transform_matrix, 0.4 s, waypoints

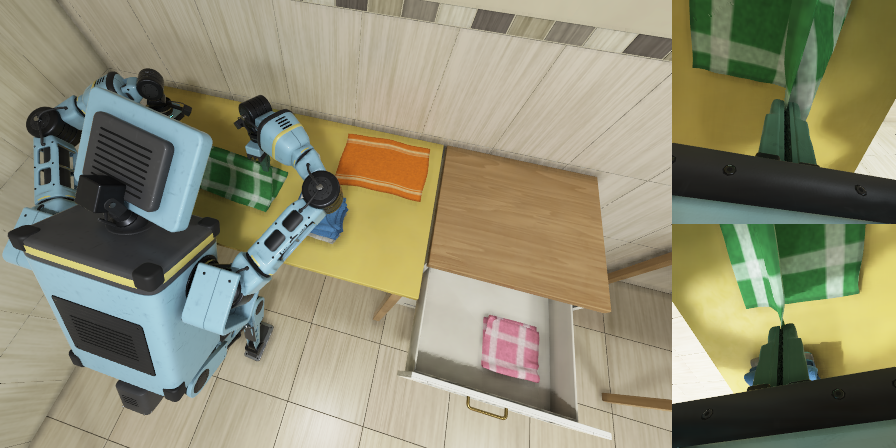R 495 -160 967, -19 0 -98, 98 -5 -19, 2. L 515 194 954, -20 -1 -98, -98 5 20, 3. Base. Camera -12 -561 1787, 41 13 -90, 29 -96 -1
right matrix: 0.050 0.981 -0.190 0.495 0.999 -0.051 -0.001 -0.160 -0.011 -0.189 -0.982 0.967; gripper: 0.002
left matrix: -0.045 -0.978 -0.204 0.515 -0.999 0.048 -0.008 0.194 0.018 0.203 -0.979 0.954; gripper: 0.003
base: 0.000 0.000 0.000

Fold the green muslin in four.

right matrix: 0.050 0.963 -0.263 0.529 0.999 -0.053 -0.006 -0.164 -0.020 -0.262 -0.965 0.930; gripper: 0.000
left matrix: -0.044 -0.960 -0.276 0.545 -0.999 0.047 -0.004 0.192 0.017 0.276 -0.961 0.922; gripper: 0.000
